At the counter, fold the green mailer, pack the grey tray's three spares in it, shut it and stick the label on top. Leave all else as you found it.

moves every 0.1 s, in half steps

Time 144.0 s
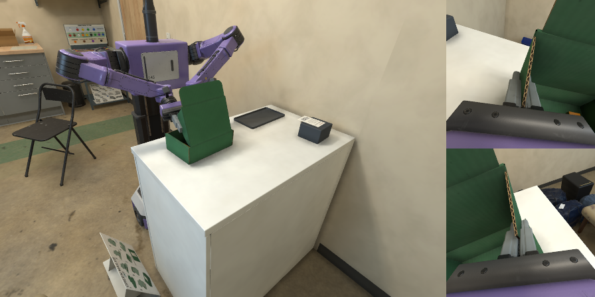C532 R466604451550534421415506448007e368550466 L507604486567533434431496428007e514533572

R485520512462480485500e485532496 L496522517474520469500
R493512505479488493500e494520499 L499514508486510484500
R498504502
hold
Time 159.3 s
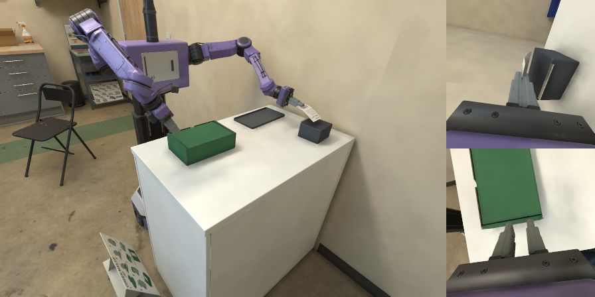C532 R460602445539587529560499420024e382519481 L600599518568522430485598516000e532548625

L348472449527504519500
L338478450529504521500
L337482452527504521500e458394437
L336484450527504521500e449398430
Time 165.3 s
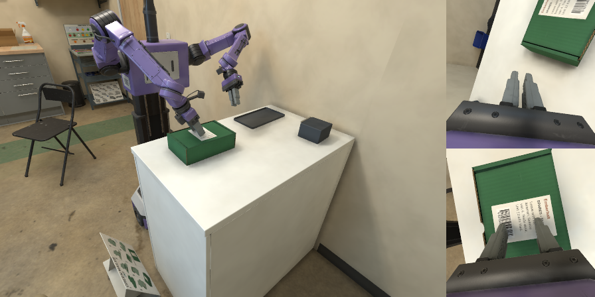C532 R480614470540587528560499420050e395519488 L519596505518572433436561547012e528532620

R484520520
R495524509
R500516500
R500502500
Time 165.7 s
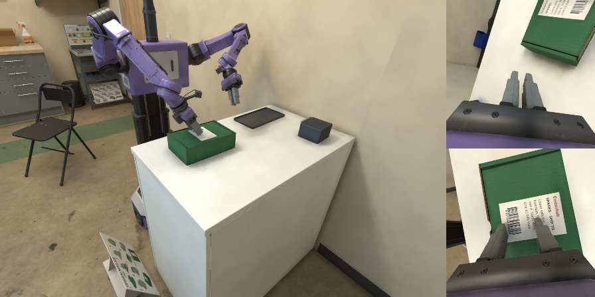C532 R477615473541587528560498420050e394518488 L519596505519572433436561547012e528532620

R500488500
R500486500
R500486500
hold
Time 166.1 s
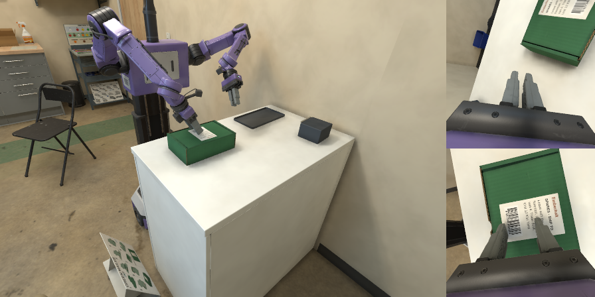C532 R477614473540587528560499420050e394517489 L519596505519572433436561547012e528532620

hold
hold
hold
hold
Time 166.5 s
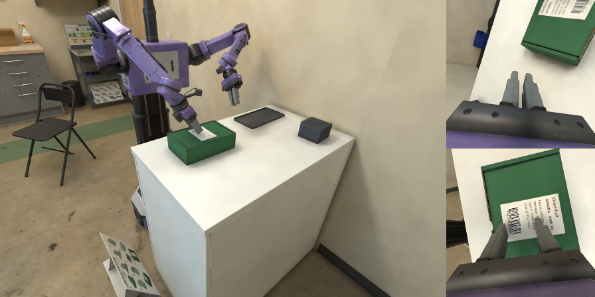C532 R477613473540587528560499420050e394517489 L519596505519572433436561547012e528532620

hold
L498500502
L500500502
L500500502
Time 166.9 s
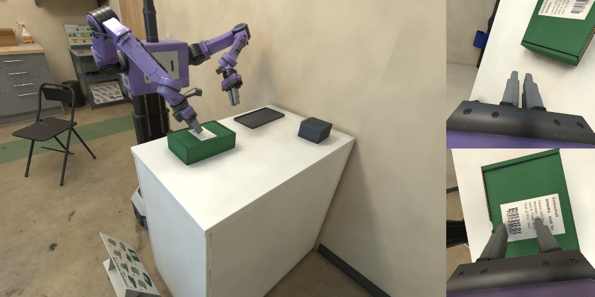C532 R477613473540587528560499420050e394517489 L519596505519572433436561547012e528532620

hold
hold
R494456499500500500514 L459510493502472516540
R479420495 L416522486502444532540
R437410484 L378530479502422544540
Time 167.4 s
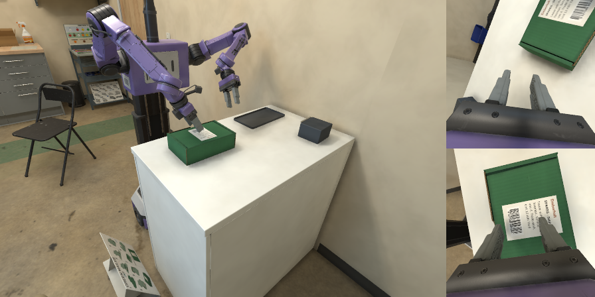C532 R476608473540587528560499420064e392514490 L514598504521574436427555539052e527530615

R392432471 L364532477500414546532
R358456463502498500500e383464501 L360534477500412548500
R348468461e377472499 L360534477500412548500
R346474461e378480505 L362536479500412550500
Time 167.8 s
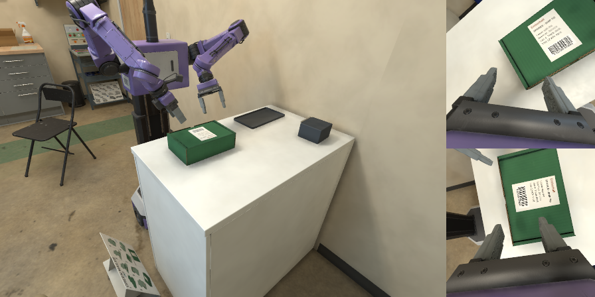C532 R457598467540587528560498420064e375507491 L492603500529580448405532497084e521526591

R346476463500496502500e383486513 L363536481500412548500
R344476463e388490520 L365540483500414548500
R344476461 L373548482502420546500
R342476462 L411576481500442534500
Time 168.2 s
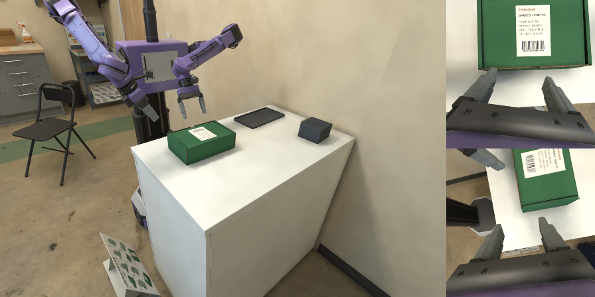C532 R435594461540587529561498421064e356505493 L473608497529587461411510456084e512531571

R344476461502498502500 L455600479
R344476461e459482543 L501600474
R354476464e512466547 L524578465498498502500
R394482473500498502500e535464538 L537546457
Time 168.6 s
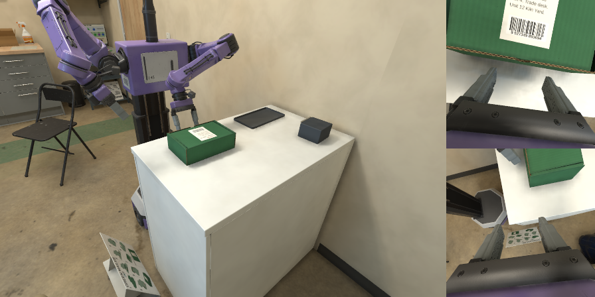C532 R406590453540587530561499421064e346503500 L465624492526591467421500439084e509541562

Re529478521 L540522453
R479494495 L545506442
R494500497 L552502431
L559500422
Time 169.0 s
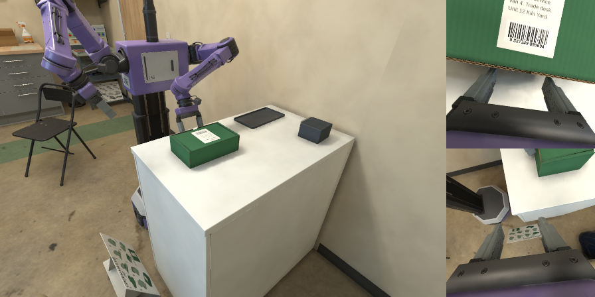C532 R399588451539587530562499421064e349500502 L473627483526591467421500439084e508545561

L562500420
L562498418
L558498420
L550498431
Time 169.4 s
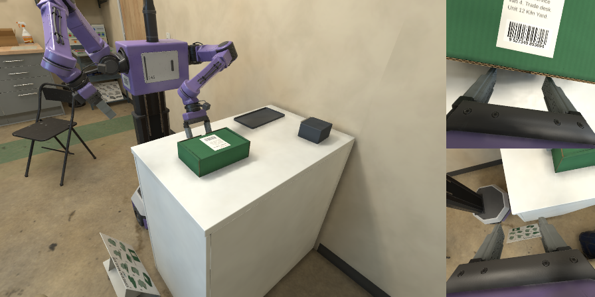C532 R399589451539587530562499421064e349500502 L483627470526591467421500439084e506549558

L540500447
L524500469
hold
hold
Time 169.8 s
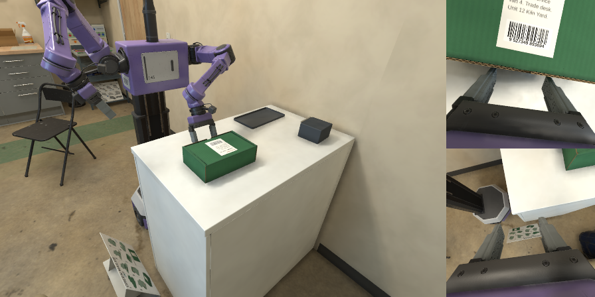C532 R399589451539587530562499421064e349500502 L488627463526591467421500439084e504552556

hold
hold
L488474516500500500460
L480444531500500500460
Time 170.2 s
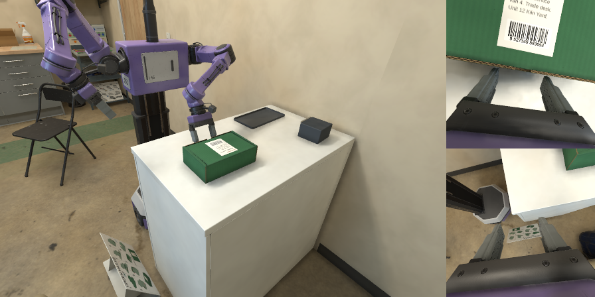C532 R399589451539587530562500422064e349500502 L487626464526591466421500439061e505551556

L479406545502504500460
L495390559504510499478
L527412587510528499500
L561450615516544498500
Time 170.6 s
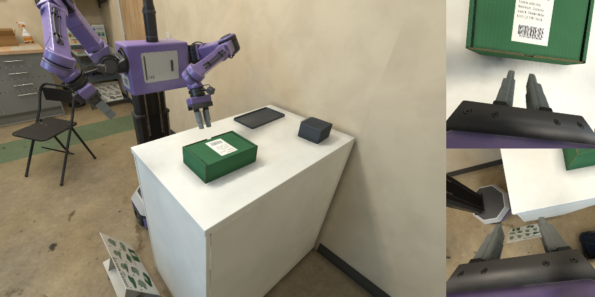C532 R399589451539587530562499422064e349500502 L487610475524591466416502446024e510540563

L586486638520556497500
L595502649522562497500
L596506655522562499500
L594506655522564499500
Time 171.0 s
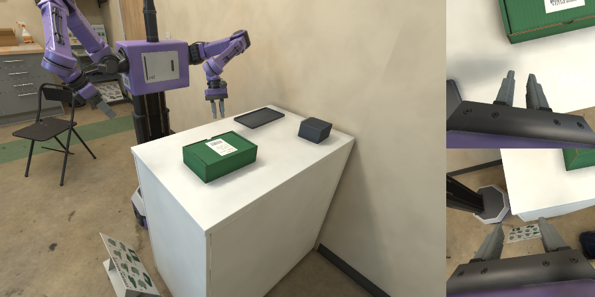C532 R400589451539587530562500422064e349500502 L500609495515594470404507473024e525537587

L594506655522564499500
L596508653522564497500
L598508655524564497500
L598508655524564497500
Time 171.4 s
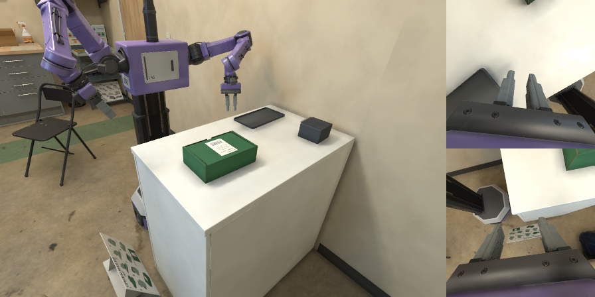C532 R399589451539587530562500422064e349500502 L517610524506597478401509514024e531540613

L598506655524564497500
L596506655522564499500
L596506655522564499500
L598508655524564499500
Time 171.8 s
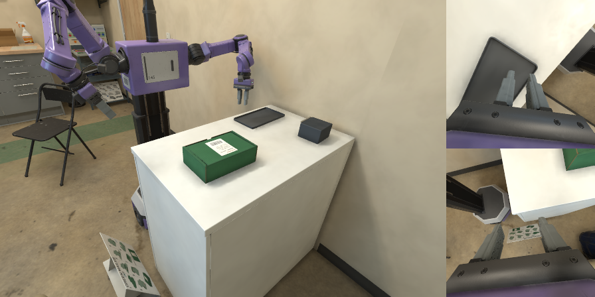C532 R399589451539587530562499422064e349500502 L533611549501599488413507549024e529547637

L600508655524564497500
L595508647522560497500
L566506607516544498500
L536504560
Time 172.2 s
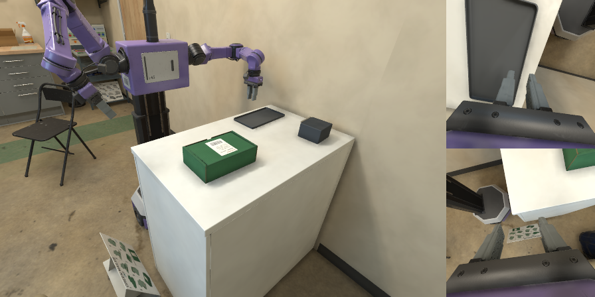C532 R399589451539587530562499422064e349500502 L546612571500600497432502573024e523561652

L511502523
hold
hold
L500500502502500500500
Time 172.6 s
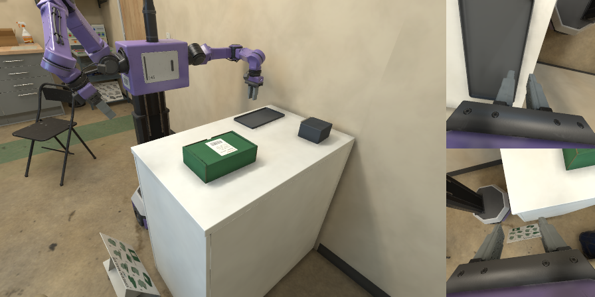C532 R399589451539587530562499421064e349500502 L547612572500600499434500575024e523562653

hold
L502516502
L502544500
L502570500
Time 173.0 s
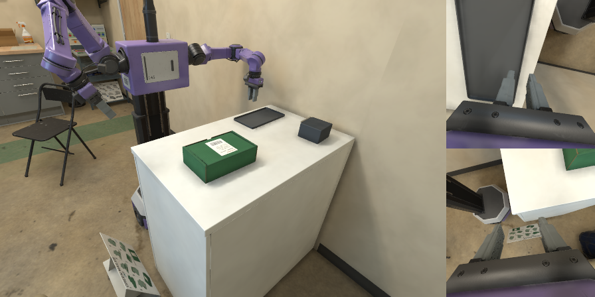C532 R399589451539587530562499421064e349500502 L547616573500600500434500575024e523562653

L502584500500498500500
L502580500
L502568500
L500556500
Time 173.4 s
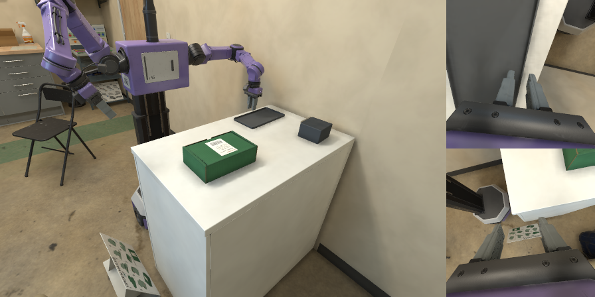C532 R399589451539587530562499422064e349500502 L547628573500600500433500574024e523562652

L500548500
L498540500
L500524500
hold
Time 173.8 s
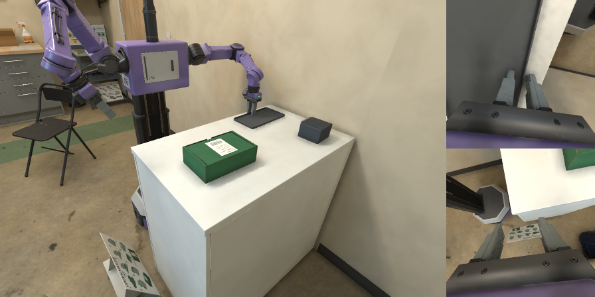C532 R399589451539587530562499421064e349500502 L547634573500600500433500574024e524561651

hold
hold
L500500500500500500476
hold
hold
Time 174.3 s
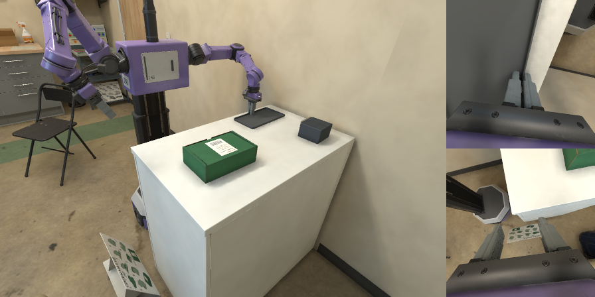C532 R399589451539587530562499422064e349500502 L547635573500600500433500574003e524561651

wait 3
L498500498
L487500490
L473500479
L451500462
